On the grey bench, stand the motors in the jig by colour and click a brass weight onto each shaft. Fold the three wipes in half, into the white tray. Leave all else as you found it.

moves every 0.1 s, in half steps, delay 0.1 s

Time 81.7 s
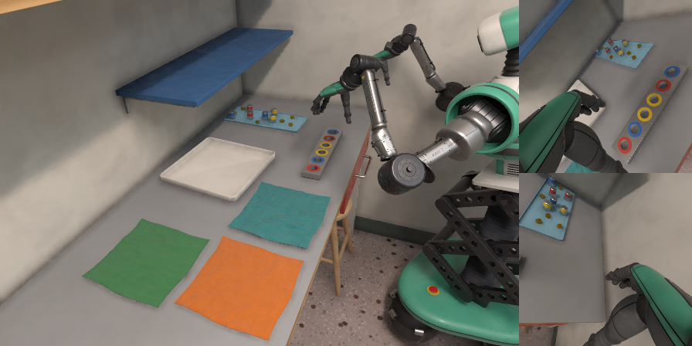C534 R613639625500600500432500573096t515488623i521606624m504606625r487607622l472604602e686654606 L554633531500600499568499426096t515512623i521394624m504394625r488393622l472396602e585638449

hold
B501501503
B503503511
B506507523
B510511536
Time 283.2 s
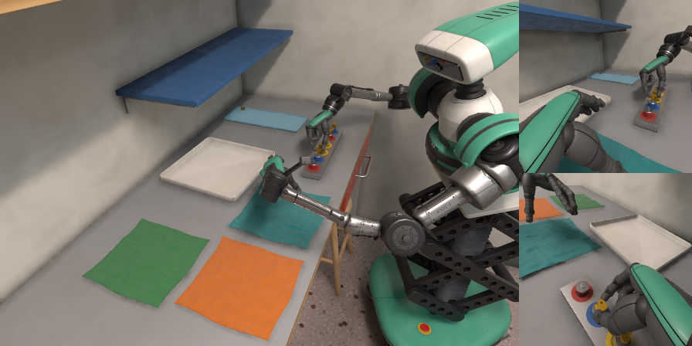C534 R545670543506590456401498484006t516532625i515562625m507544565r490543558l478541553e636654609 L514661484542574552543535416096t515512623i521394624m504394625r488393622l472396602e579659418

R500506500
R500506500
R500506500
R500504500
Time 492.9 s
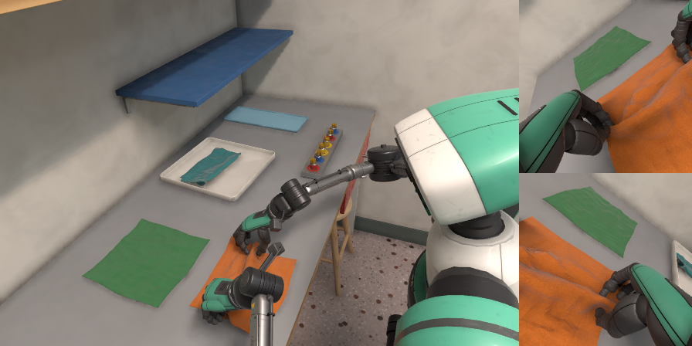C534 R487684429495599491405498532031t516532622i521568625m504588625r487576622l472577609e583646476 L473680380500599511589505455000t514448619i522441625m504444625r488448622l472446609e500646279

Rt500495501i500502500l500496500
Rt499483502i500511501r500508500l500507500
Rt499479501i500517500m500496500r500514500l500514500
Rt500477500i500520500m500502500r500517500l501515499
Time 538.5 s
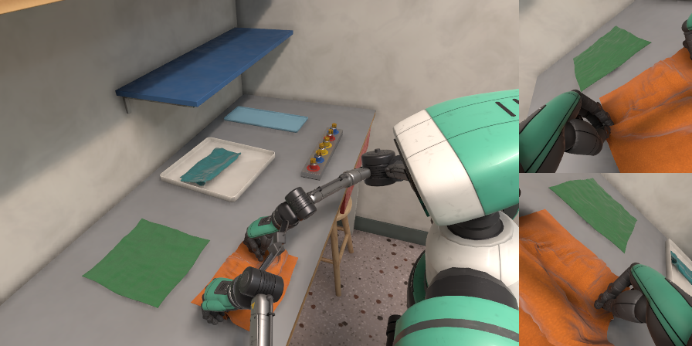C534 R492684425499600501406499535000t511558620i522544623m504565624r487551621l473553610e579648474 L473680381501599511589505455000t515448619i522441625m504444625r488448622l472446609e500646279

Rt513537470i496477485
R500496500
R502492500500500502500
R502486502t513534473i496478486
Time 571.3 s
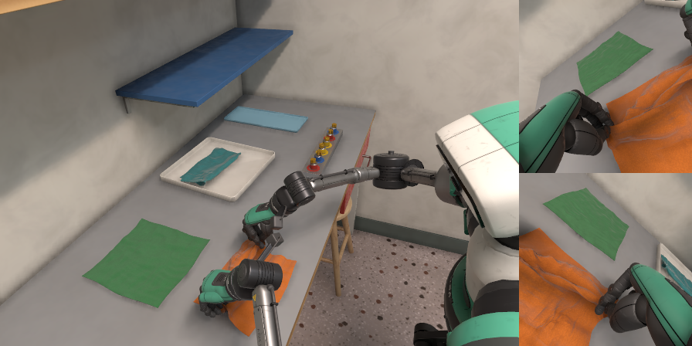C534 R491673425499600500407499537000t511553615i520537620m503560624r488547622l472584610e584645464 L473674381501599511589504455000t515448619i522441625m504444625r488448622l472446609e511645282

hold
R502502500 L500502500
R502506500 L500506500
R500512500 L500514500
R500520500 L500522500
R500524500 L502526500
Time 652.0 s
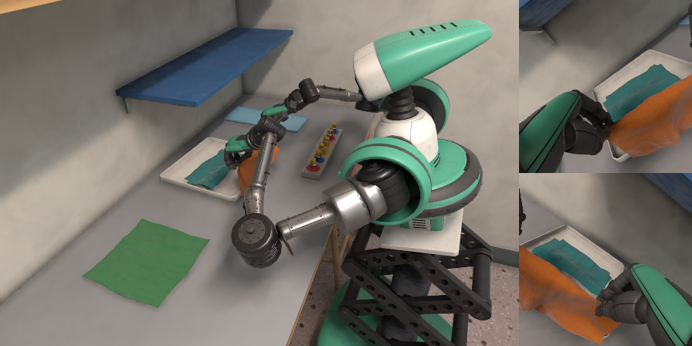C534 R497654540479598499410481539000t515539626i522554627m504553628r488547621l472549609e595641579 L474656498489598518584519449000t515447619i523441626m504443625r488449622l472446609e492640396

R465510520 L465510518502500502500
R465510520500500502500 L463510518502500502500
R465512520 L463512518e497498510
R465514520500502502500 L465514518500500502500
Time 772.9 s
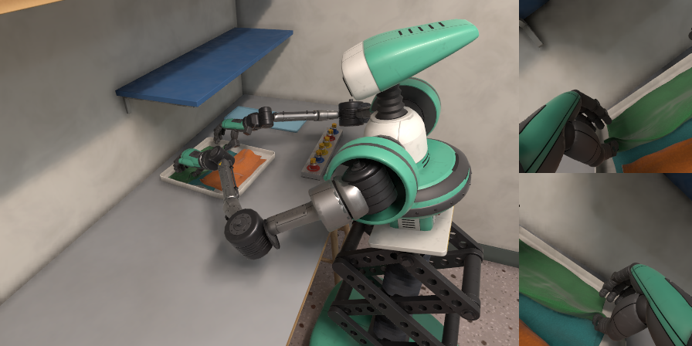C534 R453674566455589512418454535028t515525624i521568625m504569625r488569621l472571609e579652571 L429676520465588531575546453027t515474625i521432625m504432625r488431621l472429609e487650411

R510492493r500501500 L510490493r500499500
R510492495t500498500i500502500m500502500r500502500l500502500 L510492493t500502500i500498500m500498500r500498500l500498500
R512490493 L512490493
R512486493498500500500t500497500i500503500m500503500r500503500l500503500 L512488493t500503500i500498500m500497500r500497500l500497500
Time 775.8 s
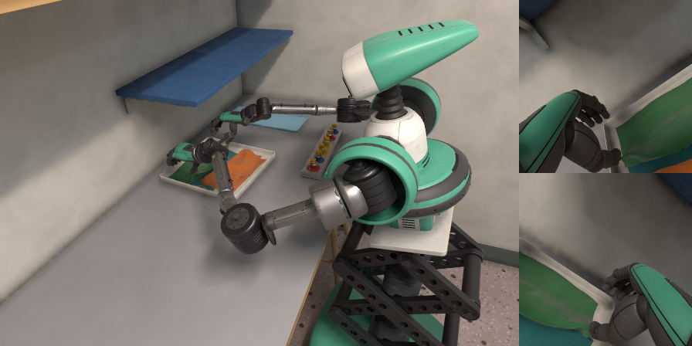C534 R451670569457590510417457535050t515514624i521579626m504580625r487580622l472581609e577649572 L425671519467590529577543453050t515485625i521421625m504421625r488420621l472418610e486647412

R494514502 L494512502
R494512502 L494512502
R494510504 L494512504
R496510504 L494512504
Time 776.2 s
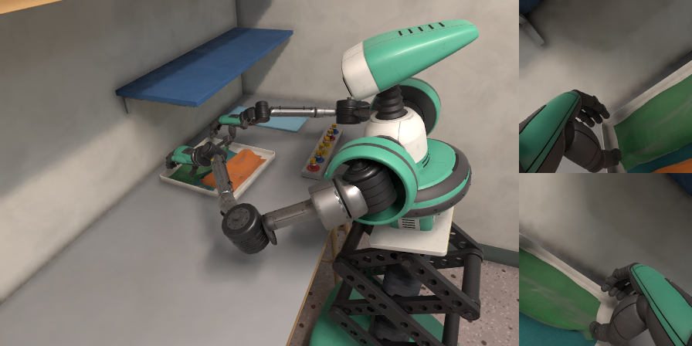C534 R450673570457590510417457535050t515514624i521579626m504580625r487580622l472581609e576650571 L423674519467590529577544453050t515485625i521421625m504421625r488420621l472418610e486648413

R496510502 L494510502
R496510502 L496510502
R496508502 L498506502
R498504502 L498504502
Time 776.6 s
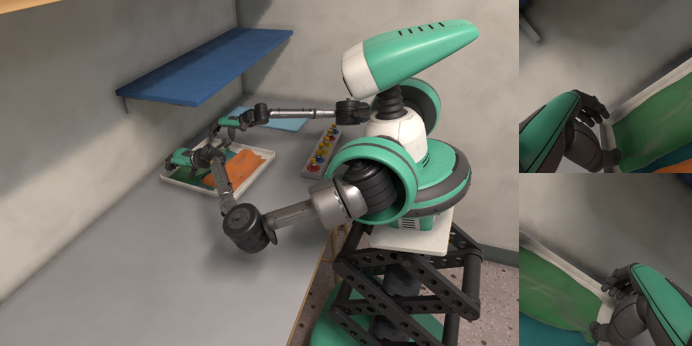C534 R449675570457590510417457535050t515514624i521579626m504580625r487580622l472581609e575650570 L422676520467590529577544453050t515485625i521421625m504421625r488420621l472418610e486649414

hold
hold
hold
R500496500 L500496498
R500492500 L500492498
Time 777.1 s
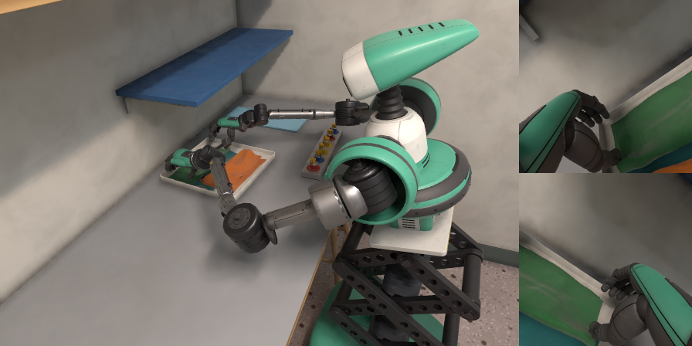C534 R449675570457590510417457535050t515514624i521579626m504580625r487580622l472581609e575650570 L422677520467590529577544453050t515485625i521421625m504421625r488420621l472418610e486649414

R502484498 L502484498
R502480498502500500500 L504480500500502500500
R504476498e503488508 L504476498
R506476498e503486508 L504476496
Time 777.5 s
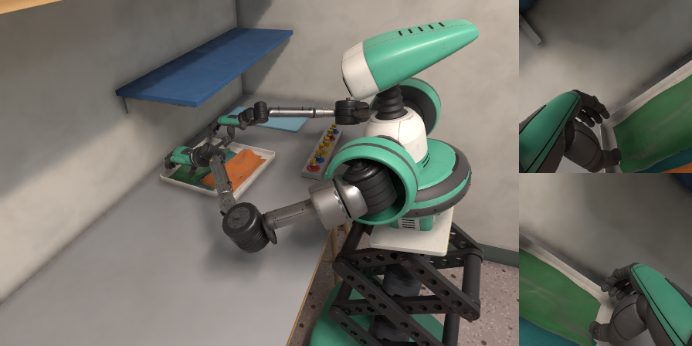C534 R449672570457590511417456535050t515514624i521579626m504580625r487580622l472581609e575649571 L423673520467590529576544452050t515485625i521421625m504421625r488420621l472418610e486647413

R510474493e507488510 L510472493
R515470489 L515468491
R523470486 L523470488e495488482
R529470484 L529472484e497488478
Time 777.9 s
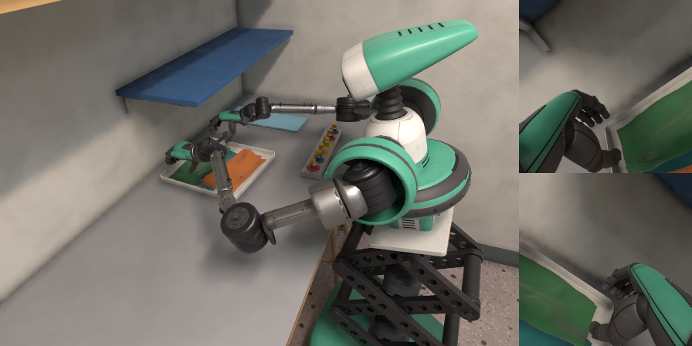C534 R452666568457590511417456535050t515514624i521579626m504580625r487580622l472581609e577647573 L425667518467590529576544452050t515485625i521421625m504421625r488420621l472418610e485646411

R537478480 L537478480e500494472
R544488475 L544486475e502500468
R550494471 L550492473
R552496471 L552496471
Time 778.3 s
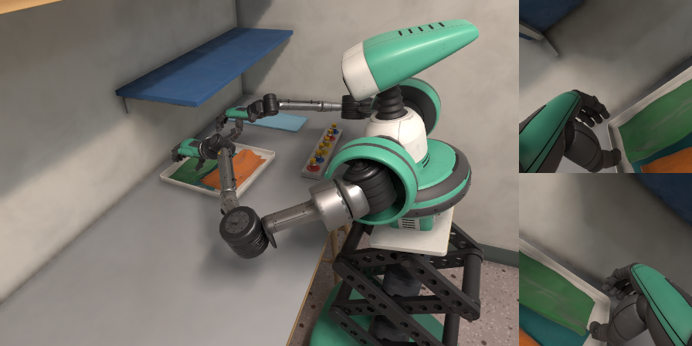C534 R461663564457590511417456535050t515514624i521579626m504580625r487580622l472581609e583647575 L434664514467590529576544452050t515485625i521421625m504421625r488420621l472418610e485645405

R550496471 L552496473
R546498473 L548496475
R535498480 L537498480
R523500486 L523498486
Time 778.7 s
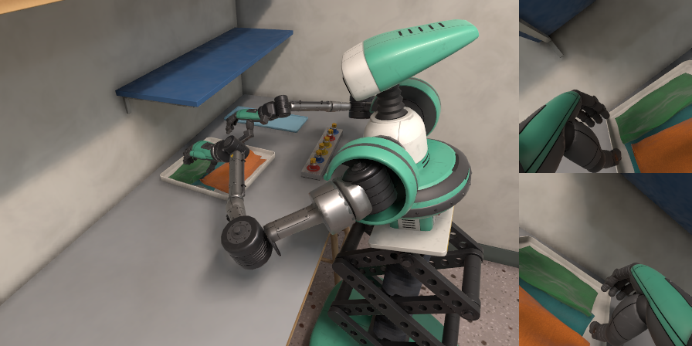C534 R470663559457589511418456535050t515514624i521579626m504580625r487580622l472581609e590647577 L443664509467590530576544452050t515485625i521421625m504421625r488420621l472418610e487646399

hold
R504500498
L500500500
hold
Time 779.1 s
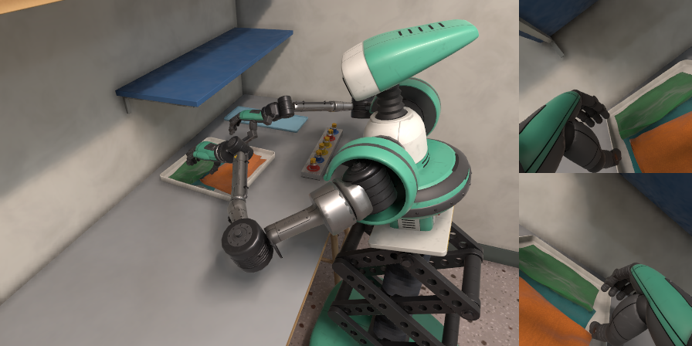C534 R471663558457590511417456535050t515514624i521579626m504580625r487580622l472581609e591647577 L445664508467590529576544452050t515485625i521421625m504421625r488420621l472418610e487646398

hold
R500506500
R500514500
R498524500
R498528500
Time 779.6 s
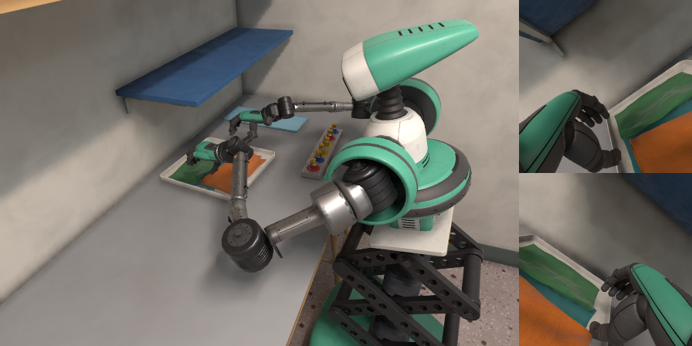C534 R471664558457590511417456535050t515514624i521579626m504580625r487580622l472581609e592648577 L445664508467590529576544452050t515485625i521421625m504421625r488420621l472418610e487646398

R498532502
R500532502
R500528502
R500520500
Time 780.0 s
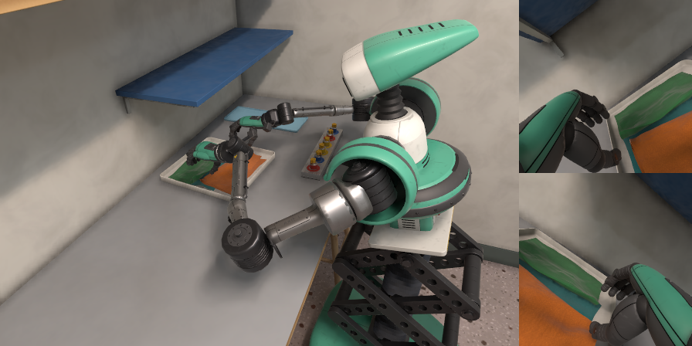C534 R471671559457590511417456535050t515514624i521579626m504580625r487580622l472581609e592650576 L445664508467590529576544452050t515485625i521421625m504421625r488420621l472418610e487646398

R498516500
R498516500
R500516500
R500514500e502498502
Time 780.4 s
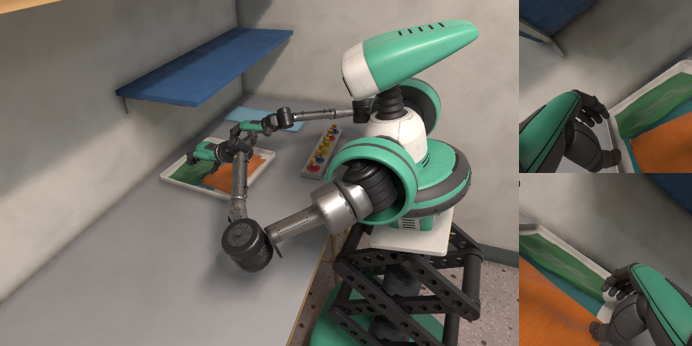C534 R470674559457590511417456535050t515514624i521579626m504580625r487580622l472581609e593652576 L445664508467590529576544452050t515485625i521421625m504421625r488420621l472418610e487646398

R500510500
R500504502
hold
R500500500
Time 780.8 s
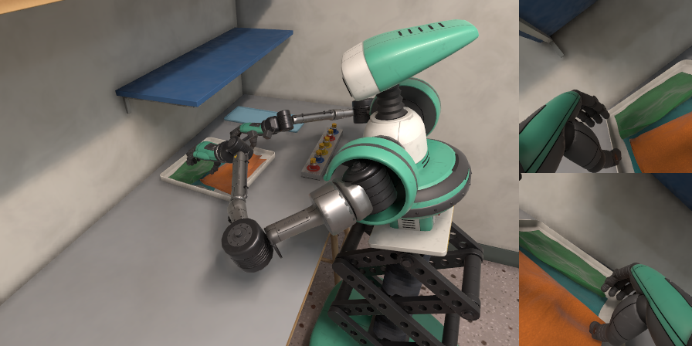C534 R470676559457590511417456535050t515514624i521579626m504580625r487580622l472581609e593651576 L445664508467590529576544452050t515485625i521421625m504421625r488420621l472418610e487647398

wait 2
R500502500
hold
R502504500
hold
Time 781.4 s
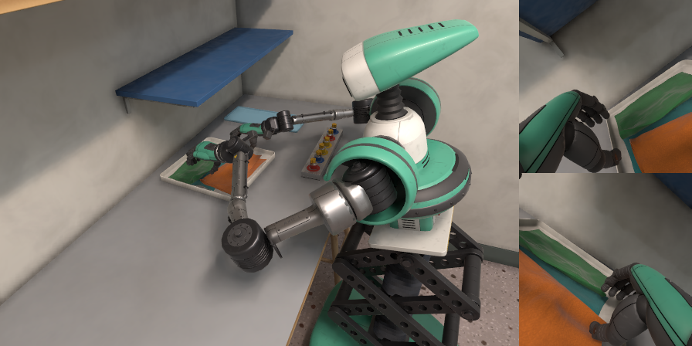C534 R470677559457590511417456535050t515514624i521579626m504580625r487580622l472581609e593651576 L445664508467590529576544452050t515485625i521421625m504421625r488420621l472418610e487647398

R500502500
hold
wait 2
R502496500 L502496498
R502490500 L502494498t500501500i500499500m500499500r500499500l500499500
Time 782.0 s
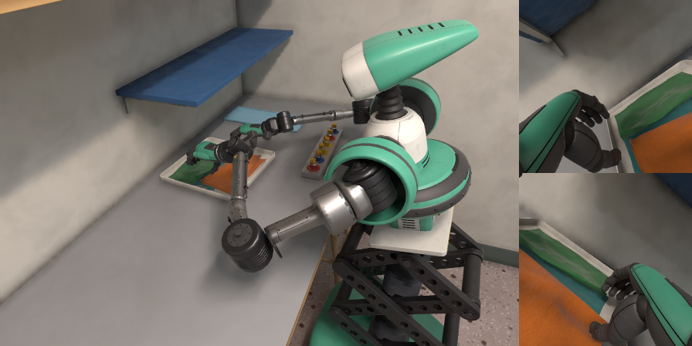C534 R470677559457590511417456535050t515514624i521579626m504580625r487580622l472581609e593651576 L445664508467590529576544452050t515485625i521421625m504421625r488420621l472418610e487646398

R502482500 L504488498
R500478498t500499500l500501500 L506486496t500502500i500498500m500498500r500498500l500498500
R500472498 L509482491t500502500i500498500r500498500l500498500
R502470498i500501500m500501500r500501500l500502500 L513482487498500500500t500503500i500498500m500498500r500498500
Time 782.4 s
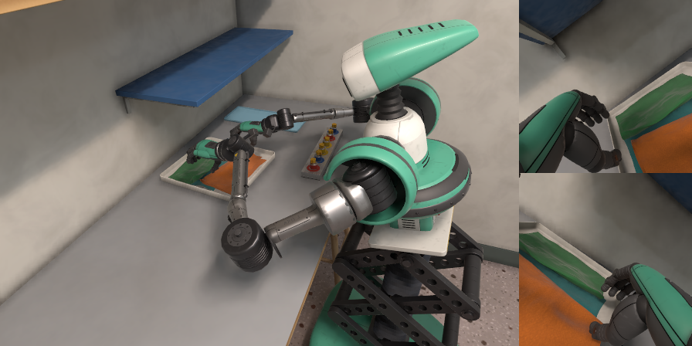C534 R470673559457590511417456535050t515514624i521579626m504580625r487580622l472582609e592650576 L446661507467590529576544452053t515487625i521419625m504419625r488418621l472416610e487646397

R504466500t500499500 L515482483t500504500i500497500m500497500r500497500l501497500e497486486
R506466498498498500500t500498500i500503500m500503500r500503500l500502500 L517484483t500503500e499486484
R510464493498498498500t500498500l500502500 L517484481500500498500t500504500i500496500m500496500r500496500l500496500
R517466491t500498500 L521484479l500498500
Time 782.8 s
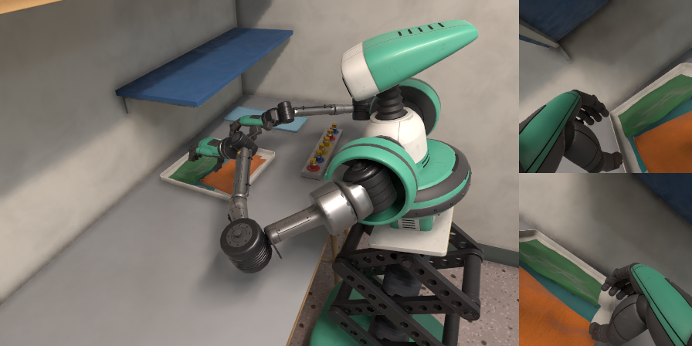C534 R472667558457590510417457535054t515512624i521582626m504582625r487582622l472584609e592648577 L449658504467590529576543452060t514491625i521416625m504416625r488415621l473412609e487643394

R523466486500500498500t500496500i500503500m500503500r500503500l501503500 L521484479498500498500t501504500i500496500m500496500r500496500l500497499
R525466484t500497500i500502500m500502500 L519484477498500498500
R527464482500500498500t500495500i500505500m500505500r500505500 L519482479t500504500i500496500m501495500r500496500l500496499
R529464482t500498500i500502500m500502500r500502500l500501500 L521484479t500503500m501497500l499496499
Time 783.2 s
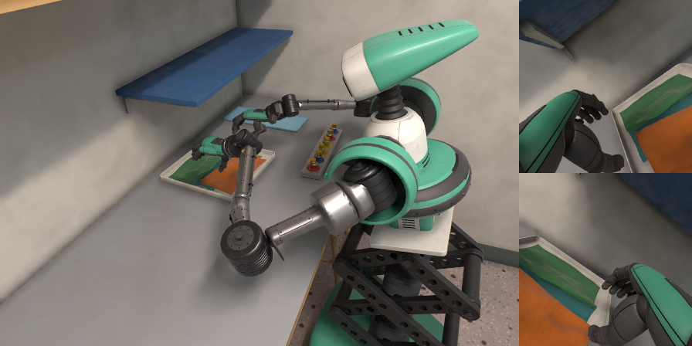C534 R477660556458590510417457535061t515509624i521585626m504585625r487585622l473587609e594645579 L453655499468591528577542452068t515495625i521412625m504412625r488411621l473412609e487642390

R529464480498500496500t500495500i500505500m500505500r500505500l500505499 L521482479498500498500t500505500i500495500m500495500r500495500l499493498
R529466482t500498500i500502500m500502500r500502500l500501500 L523482478t500503500i500497500m500498500r500497500l500496498
R531466482t500494500i500506500m500506500r500506500l500505498 L525480476t500505500i500495500m500496500r500496500l500495498
R533468482500500498500t500498500i500502500m500502500r500502500l500502499 L527480476500500498500i500497500m500497500r500497500
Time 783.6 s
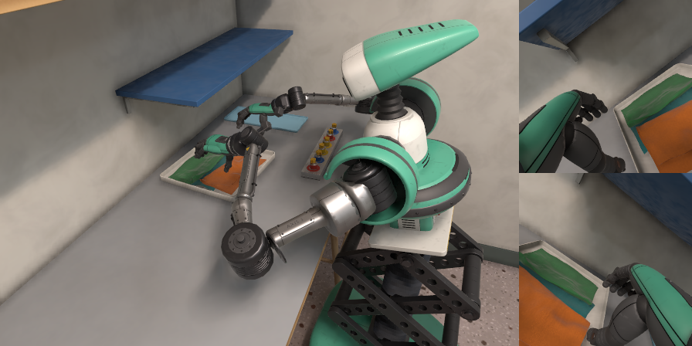C534 R483653552459591509416459536069t515505624i521589626m504589625r487590622l473590609e596642580 L458651495469591528577541451077t515499625i521407626m504407625r487407621l473408608e488640387

R535468482t500493500i500506500m500506500r500506500l500506498 L526478474t500504500i500496500m500495500r500496500l499494498
R535472482t500497500i500502500m500502500r500502500l500503499e516478507 L527476476t500503500i500497500r500497500
R535472482498500498500t500493500i500506500m500506500r500506500l500505498 L527478476t500504500i500496500m500496500r500496500l500496498
R537472482t500498500i500503500m500503500r500503500l500502499 L527476476m500497500
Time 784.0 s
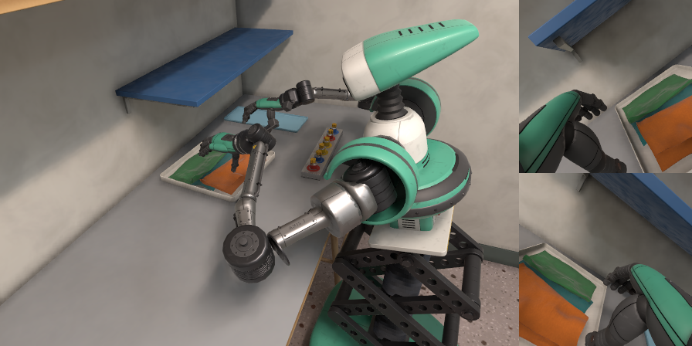C534 R490647549460591509416459536080t515499624i521594626m504594625r487595622l473596607e599639581 L463646490469591528577541451087t515504625i521402626m504402625r487402621l472403606e489638383

R537474482t500494500i500506500m500506500r500506500l500505498 L527478476498500498500t500504500i500496500m500496500r500496500l500495498
R537472484t500498500i500503500m501503500r500503500l500502499 L525478476r500497500
R535474484500500498500t500495499i500505499m501506500r500506500l500504498 L525478478t500503499i500497499m500496500r500496500l499496498
R535474484t500497500i500502500m500503500r500503500 L523480478t500502499r500497500e503482484
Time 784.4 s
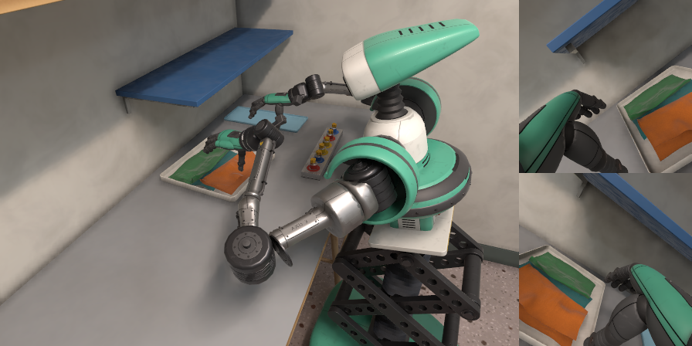C534 R498642545460591509416460536091t515494624i521600626m504600625r487601622l473599605e603636582 L469642486470592527578540451095t515508624i521398625m504398625r487398622l472398604e490636380

R531476484t500495499i500504499m500505500r500505500l499504498 L519482481t500503499i500498499m500497500r500497500l500498499
R525480486t500499500i499501500m500501500r500501500l500501499 L515488485
R517486491t500498500i499502500m500503500r500503500l500502499 L511490491i500495498r500498500
R512492495 L508494495m500499500
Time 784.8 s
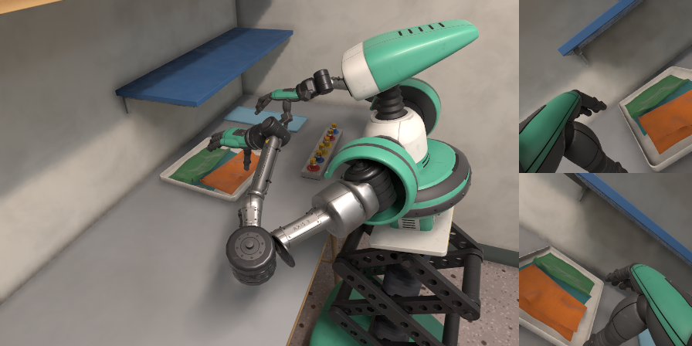C534 R503638543461592509415460536096t515490624i521603625m504604625r487605622l472602603e605634583 L472639483470592527578540451096t515511623i521400626m504395625r487395622l472397603e491633378

L504496498
hold
hold
hold
